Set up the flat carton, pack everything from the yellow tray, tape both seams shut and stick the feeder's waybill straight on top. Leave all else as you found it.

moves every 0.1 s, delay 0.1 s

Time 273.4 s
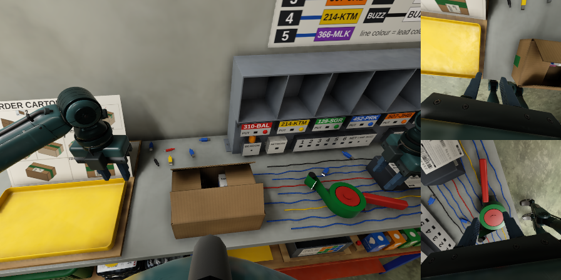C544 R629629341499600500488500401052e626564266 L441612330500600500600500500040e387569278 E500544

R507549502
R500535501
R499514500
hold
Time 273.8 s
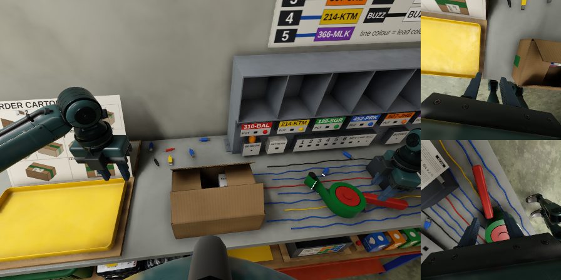C544 R633646341499600499475499403052e621571270 L441612330500600500600500500040e387569278 E500544

hold
hold
hold
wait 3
R503511501
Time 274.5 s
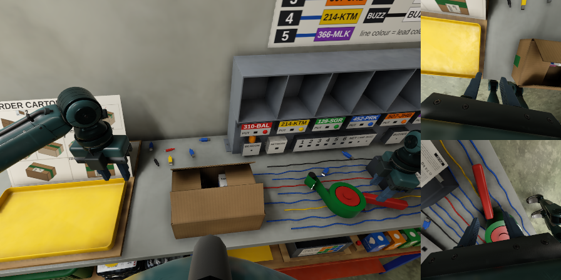C544 R633646341500600500476500403052e621571270 L441612330500600500600500500040e387569279 E500544

R506521502500501500500
R505524502
R504521502
R502519501
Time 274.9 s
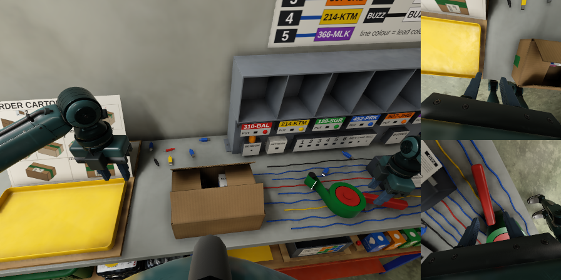C544 R635654342500600500475500403052e616575274 L441612330500600500600500500040e387569278 E500544

R501518500
R500518500
R500517500
R500510500
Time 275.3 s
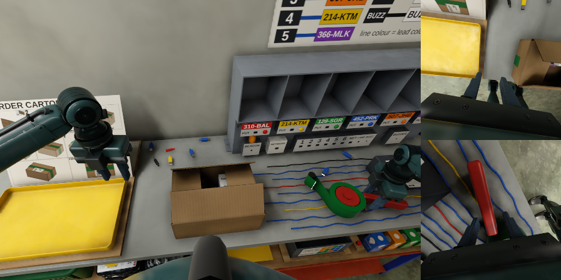C544 R635661342500600500475500403052e613578276 L441612330500600500600500500040e387569279 E500544

hold
hold
hold
R500500500500500500460
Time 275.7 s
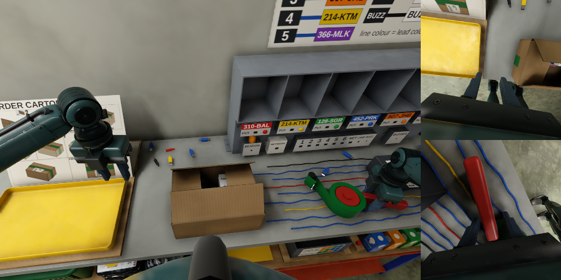C544 R635664342500600500475500403052e611579278 L441612330500600500600500500040e387569279 E500544

R500500500500500500460
R500500500500500500460
R500500500500500500460
hold
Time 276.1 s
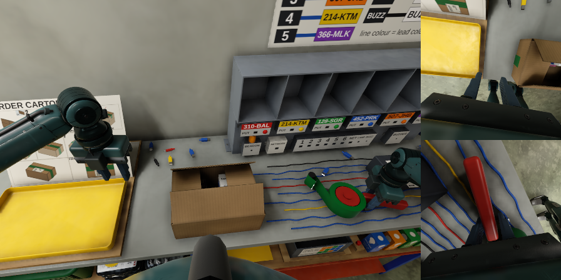C544 R636664342500600500475500403022e611579278 L441612330500600500600500500040e387569279 E500544

hold
R500500500
hold
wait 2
R500489500
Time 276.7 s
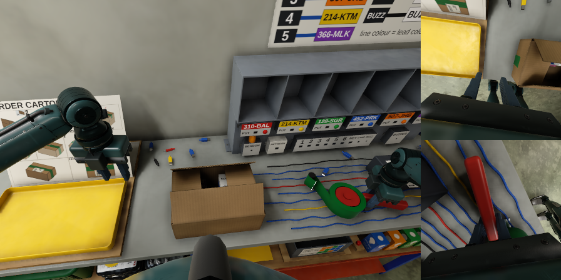C544 R636664342500600500475500403022e611579278 L441612330500600500600500500040e387569279 E500544

R500476500
R500461500
R498452499e523478485
R495448500
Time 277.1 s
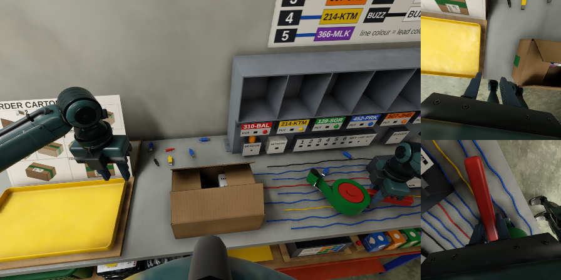C544 R636653342501600500475500403022e619573272 L441612330500600500600500500040e387569278 E500544

R488450499500499501500
R475457498500495502500
R463465497500491501500
R453473498504489501500
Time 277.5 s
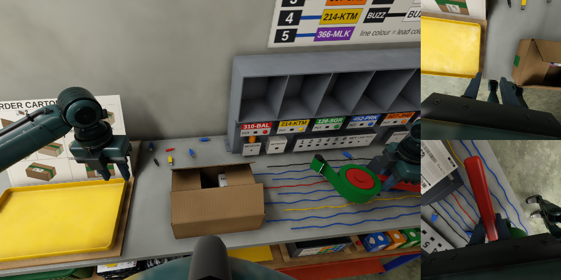C544 R628633341501600500480500402022e625566266 L441612330500600500600500500040e387569279 E500544

R449477499510488500500
R447479500516488500500
R449480501519489501500
R467487500513493502500
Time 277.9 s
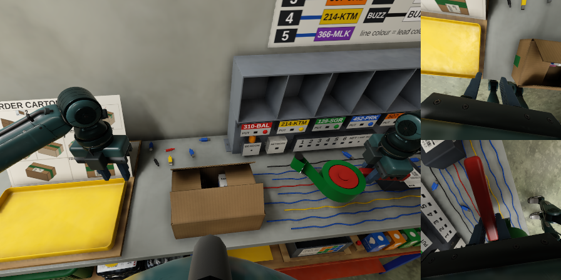C544 R610625341502599514495514401022e628564261 L441612330500600500600500500040e387569278 E500544

R487495500505497502500
hold
R500499501500500501500
Re501496501
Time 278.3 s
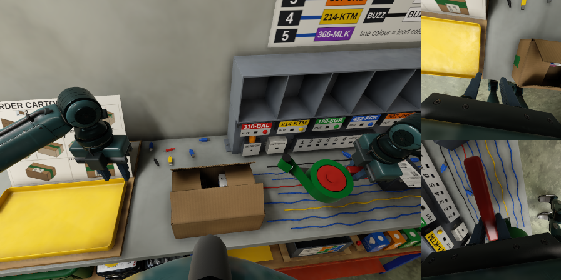C544 R602622341500597526501526403022e630563257 L441612330500600500600500500040e387569278 E500544

Re502491502
R500499500500500502500e503488502
Re503487502
Re502487503
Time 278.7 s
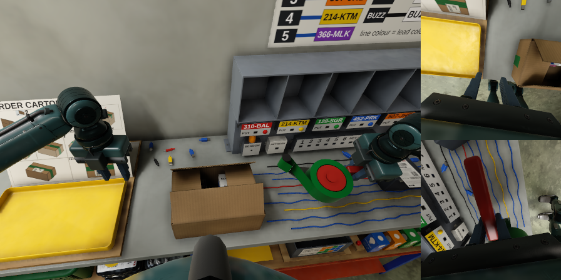C544 R602622341500597526501526403022e630560258 L441612330500600500600500500040e387569278 E500544

Re502486503
hold
Re501492502
R499499499
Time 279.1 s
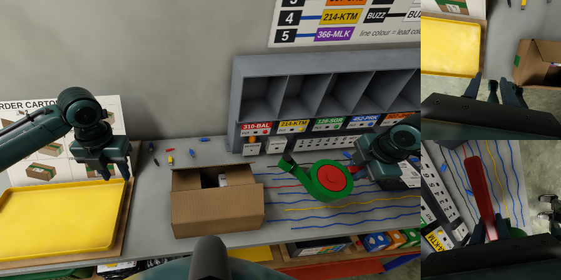C544 R602622341500597526501526403022e631554259 L441612330500600500600500500040e387569278 E500544

hold
hold
hold
hold
B499503498
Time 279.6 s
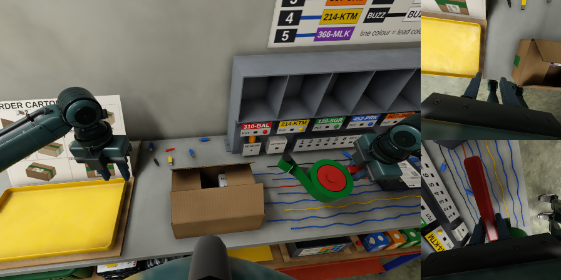C544 R602622341500597526501526403022e631554259 L441612330500600500600500500040e387569278 E500544

B498508493
B497514487
B496520483
B495525478
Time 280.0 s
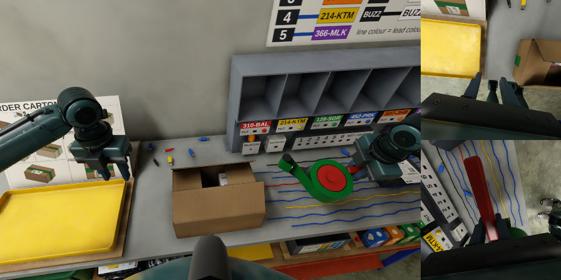C544 R602622341500597526501526403022e632554260 L441612330500600500600500500040e388569278 E500544

B495529474
B494532471
B493535470
B493536468
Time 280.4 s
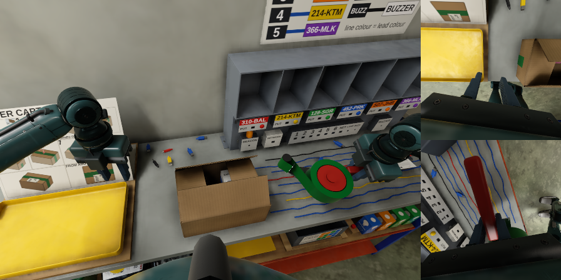C544 R602622341500597526501526403022e631554259 L441612330500600500600500500040e387569278 E500544

B493537467
B493536467
B494534469
B494531472
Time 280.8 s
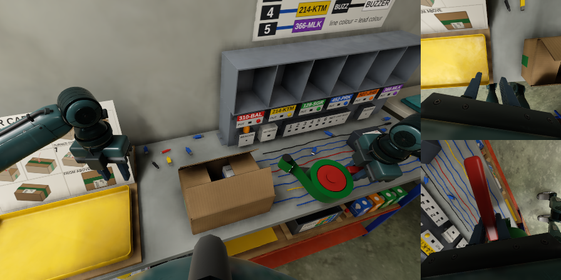C544 R602622341500596526501526404022e632554259 L441612330500600500600500500040e387569279 E500544

B495528476
B495524479
B496519483
B497513488
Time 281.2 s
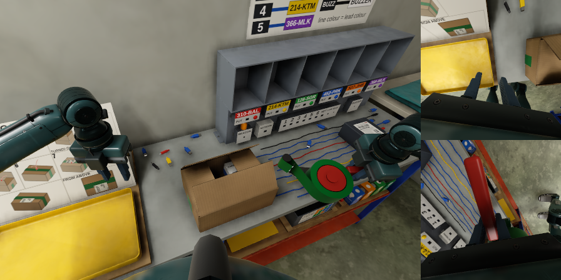C544 R602622341500597526501526403022e632554259 L441612330500600500600500500040e388569279 E500544

B499507494
hold
hold
hold
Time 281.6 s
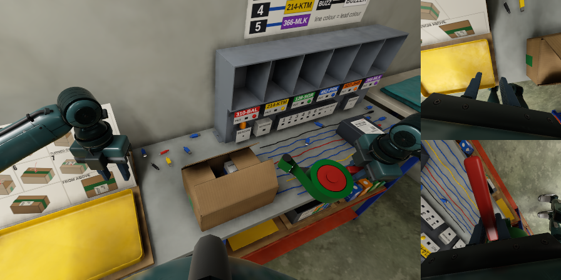C544 R602622341500597526501526403022e631554259 L441612330500600500600500500040e387569278 E500544

hold
hold
R499492508507495498500 L517499505501509499540
R498486517515490495500 L534498510503518498540
R498483521518488494500 L542497512504521498540
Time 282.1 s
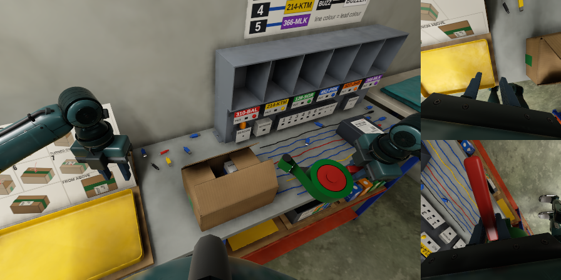C544 R602621343501595530504530405022e632553259 L443612330501600500600499496044e389570280 E500544

R497482521518488495500 L542497511504521498540
R497481521518488495500 L541497511504522498540
R496481520518488494500 L541498511504522498539
R496482520518488494500 L541497512503521497500
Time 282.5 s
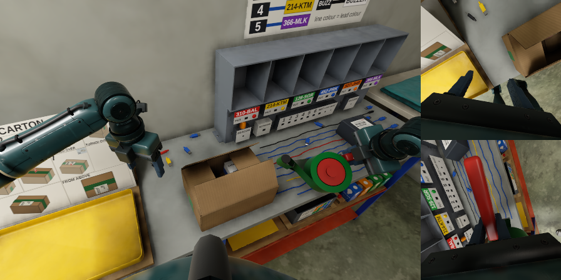C544 R601613353502582557526555420022e633552255 L463610336505600505592498461085e402572292 E500544

R496481520518488494500 L542497512503521497500
R497481519518488494500 L542497511504522497500
R496481519518487494500 L542498511504522498500
R496481519519488494500 L541497511504521498500
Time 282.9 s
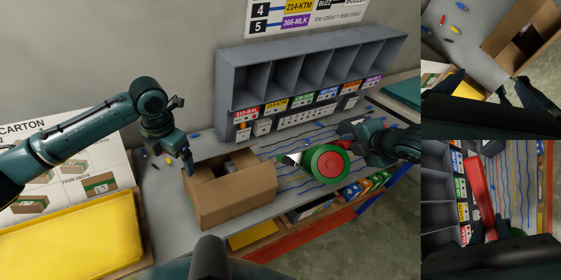C544 R599607360499566575543568441022e633552254 L478609341510599507578497437110e411572297 E500544

R495481519519488494500 L541497511504521497500
R494481518518488494500 L541497511504521497500
R495480518518488494500 L540500510503521498500
R495480517518488494500 L532512508503516498500
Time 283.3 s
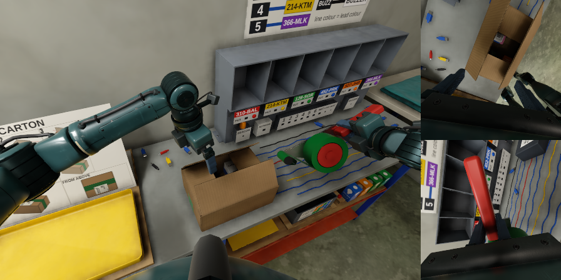C544 R597598370488541591560576474022e633555253 L498608346516598508551499414110e428570304 E500544

R494480517518487493500 L522524505502511498500
R493480517518487493500 L510519503501505499500
R493480517518488493500 L502507501
R494484516518489494500 L499501500501500500500
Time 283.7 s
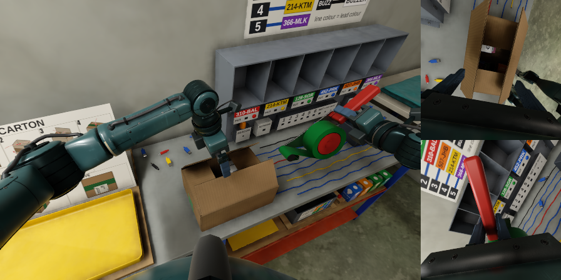C544 R595591376476521595569573502022e631563254 L506615348519598507538499408110e433572304 E500544

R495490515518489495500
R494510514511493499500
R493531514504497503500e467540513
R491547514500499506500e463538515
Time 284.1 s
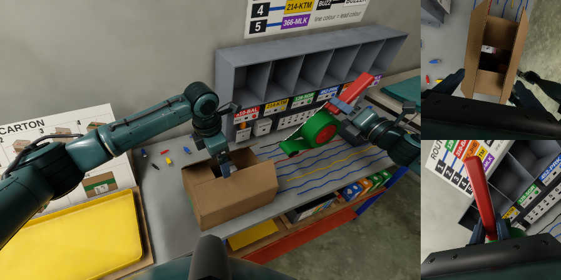C544 R593589382463502593571564528022e621582257 L506615348519598508538500407110e433572304 E500544

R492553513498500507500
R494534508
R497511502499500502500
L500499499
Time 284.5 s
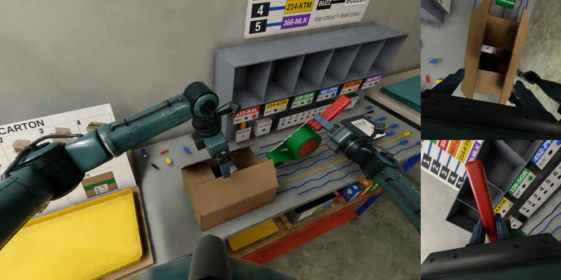C544 R590608387462499593567569528023e607595262 L506616348519598508538500407110e433572304 E500544

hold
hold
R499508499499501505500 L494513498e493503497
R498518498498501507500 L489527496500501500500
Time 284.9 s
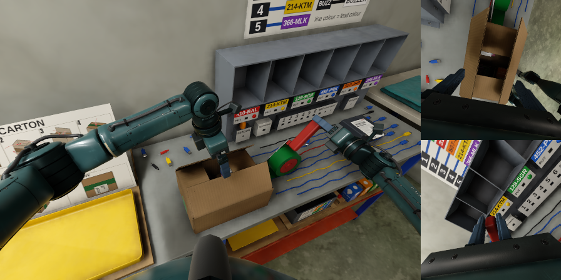C544 R589609387462500592566570527024e606595263 L506616348519598508538500407110e432572304 E500544

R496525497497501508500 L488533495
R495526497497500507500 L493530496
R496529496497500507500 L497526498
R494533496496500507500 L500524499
